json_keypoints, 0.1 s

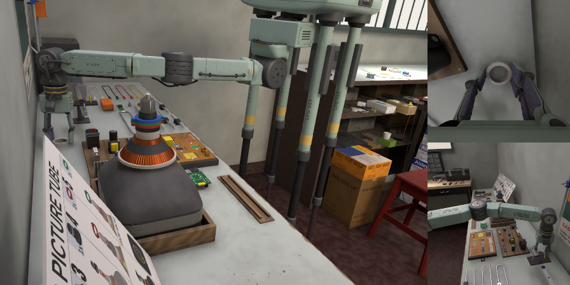R 842 -325 782, 0 0 -100, 81 -59 0, 48. Base. Camera 1225 697 1209, -68 -63 -38, -70 71 8
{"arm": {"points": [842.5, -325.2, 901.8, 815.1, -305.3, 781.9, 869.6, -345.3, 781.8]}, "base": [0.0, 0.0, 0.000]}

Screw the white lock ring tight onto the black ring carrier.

{"arm": {"points": [842.5, -324.7, 907.8, 817.1, -306.6, 787.8, 867.5, -342.9, 787.8]}, "base": [0.1, 0.1, 0.000]}
